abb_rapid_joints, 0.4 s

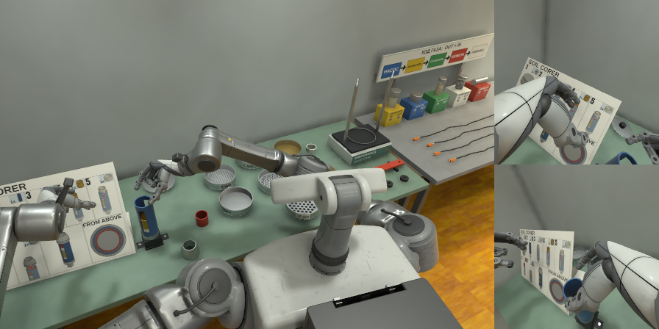R joints 77 5 -46 80 -122 58 -107, 514 352 970, -32 68 -67, 91 41 -2, 42, tips 12 11 134, 16 91 136, 7 47 80, -11 44 71. L joints 124 138 -111 119 -95 48 -105, 467 511 1032, 57 -48 -67, -64 -77 0, 62, tips 12 -12 134, 25 -90 136, 7 -90 135, -11 -43 71. Torso joints 564. Base. Camera -304 260 1711, 75 -20 -63, -26 -97 1
T_ROB_R: MoveAbsJ [77.2,5.1,-45.9,80.0,-122.0,58.0,-107.2], vmax, fine, tool0;
T_ROB_R: g_MoveTo 41.8;
T_ROB_R: Set_thumb [12.1,10.8,133.7];
T_ROB_R: Set_index [16.3,90.8,135.5];
T_ROB_R: Set_middle [7.1,47.0,79.6];
T_ROB_R: Set_ring [-10.6,43.7,71.1];
T_ROB_L: MoveAbsJ [123.9,138.1,-111.5,119.3,-94.6,47.9,-105.2], vmax, fine, tool0;
T_ROB_L: g_MoveTo 61.9;
T_ROB_L: Set_thumb [12.3,-11.9,133.8];
T_ROB_L: Set_index [25.3,-89.8,135.6];
T_ROB_L: Set_middle [6.8,-90.2,135.4];
T_ROB_L: Set_ring [-10.9,-43.4,71.0];
Set_torso [564.2];
Set_base [0.0,0.0,0.0];

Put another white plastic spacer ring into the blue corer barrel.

T_ROB_R: MoveAbsJ [75.6,13.4,-44.4,89.2,-124.6,62.8,-99.4], vmax, fine, tool0;
T_ROB_R: g_MoveTo 46.2;
T_ROB_R: Set_thumb [11.6,8.0,133.7];
T_ROB_R: Set_index [16.4,94.0,135.5];
T_ROB_R: Set_middle [7.1,47.0,79.7];
T_ROB_R: Set_ring [-10.6,43.5,70.9];
T_ROB_L: g_MoveTo 62.1;
T_ROB_L: Set_thumb [12.1,-11.9,133.8];
T_ROB_L: Set_index [25.4,-89.6,135.6];
T_ROB_L: Set_middle [6.9,-90.0,135.4];
T_ROB_L: Set_ring [-11.0,-44.0,71.0];
